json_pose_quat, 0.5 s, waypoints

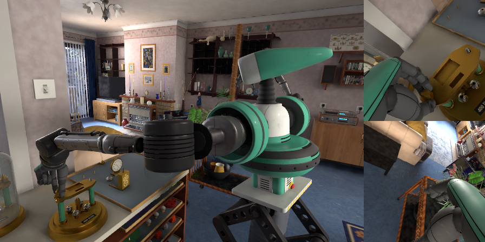R 379 -427 1283, 0 -1 -100, 100 -1 0, 96, tips 15 -12 123, 21 106 124, 4 106 125, -13 107 122, -28 104 102. L 396 619 958, -1 0 -100, -100 2 1, 14, tips 17 -31 124, 23 -59 125, 6 -61 125, -10 -40 59, -21 -40 54. Base. Camera -278 738 1332, 71 -67 -22, -68 -73 4
{"right": {"position": [0.379, -0.427, 1.283], "rotation": [0.002, 0.712, 0.702, -0.006], "gripper": 0.096, "thumb": [0.015, -0.012, 0.123], "index": [0.021, 0.106, 0.124], "middle": [0.004, 0.106, 0.125], "ring": [-0.013, 0.107, 0.122], "little": [-0.028, 0.104, 0.102]}, "left": {"position": [0.396, 0.619, 0.958], "rotation": [0.004, 0.700, -0.714, -0.005], "gripper": 0.014, "thumb": [0.017, -0.031, 0.124], "index": [0.023, -0.059, 0.125], "middle": [0.006, -0.061, 0.125], "ring": [-0.010, -0.040, 0.059], "little": [-0.021, -0.040, 0.054]}, "base": [0.000, 0.000, 0.000]}

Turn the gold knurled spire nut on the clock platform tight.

{"right": {"position": [0.379, -0.426, 1.283], "rotation": [0.004, 0.711, 0.703, -0.004]}, "left": {"position": [0.397, 0.618, 0.960], "rotation": [-0.001, 0.642, -0.767, 0.001], "gripper": 0.019, "thumb": [0.017, -0.028, 0.124], "index": [0.024, -0.062, 0.125], "middle": [0.006, -0.064, 0.125], "ring": [-0.010, -0.040, 0.060], "little": [-0.021, -0.040, 0.055]}, "base": [0.000, 0.001, 0.000]}
